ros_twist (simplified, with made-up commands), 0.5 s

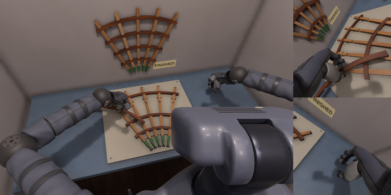R 501 -449 75, 0 0 -100, 97 -26 0, 24, tips 15 27 124, 23 66 125, 7 66 125, -10 40 66, -22 39 60. L 567 42 56, -1 0 -100, -69 72 0, 9, tips 14 -34 124, 24 -58 125, 6 -58 126, -10 -43 56, -22 -42 51. Base. Camera 15 158 796, 59 -27 -76, -39 -92 2

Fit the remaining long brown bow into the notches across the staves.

right_twist: {linear: {x: -0.002, y: -0.004, z: 0.000}, angular: {x: 0.00, y: 0.00, z: 0.00}}
right_gripper: {position: 0.024}
right_thumb: {thumb_x: 0.000, thumb_y: 0.000, thumb_z: 0.000}
right_index: {index_x: 0.000, index_y: 0.000, index_z: 0.000}
right_middle: {middle_x: 0.000, middle_y: 0.000, middle_z: 0.000}
right_ring: {ring_x: 0.000, ring_y: 0.000, ring_z: 0.000}
right_little: {little_x: 0.000, little_y: 0.000, little_z: 0.000}
left_twist: {linear: {x: 0.021, y: -0.270, z: -0.013}, angular: {x: 0.01, y: 0.00, z: 0.80}}
left_gripper: {position: 0.000}
left_thumb: {thumb_x: 0.000, thumb_y: 0.000, thumb_z: 0.000}
left_index: {index_x: 0.000, index_y: 0.000, index_z: 0.000}
left_middle: {middle_x: 0.000, middle_y: 0.000, middle_z: 0.000}
left_ring: {ring_x: 0.000, ring_y: 0.000, ring_z: 0.000}
left_little: {little_x: 0.000, little_y: 0.000, little_z: 0.000}
cmd_vel: {linear: {x: 0.000, y: 0.000}, angular: {z: 0.000}}
